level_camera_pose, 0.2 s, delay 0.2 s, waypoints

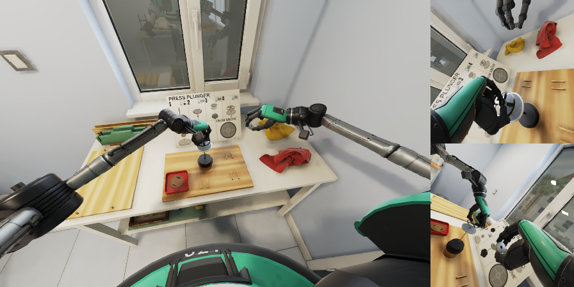R 152 393 456, -53 82 23, -75 -57 32, 17, tips 14 30 124, 24 62 125, 6 62 125, -10 43 56, -22 42 51. L -53 473 442, 4 100 6, -63 7 -78, 6, tips 18 -32 106, 18 -61 108, 6 -44 63, -10 -42 56, -22 -42 51. Base. Head -9 47. Camera 1434, 0 74 67, 100 0 0
R538598364447582523425443532017t500500500i500500500m500500500r500500500l500500500 L487618360504600506437507422006t500500500i500500500m500500500r500500500l500500500 B500500500 E500500

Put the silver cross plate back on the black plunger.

R538598364448582523424443532003t502511497i499495499m500494498 L487619360504600506437507422000t501497498i501507497l501501501 E504498
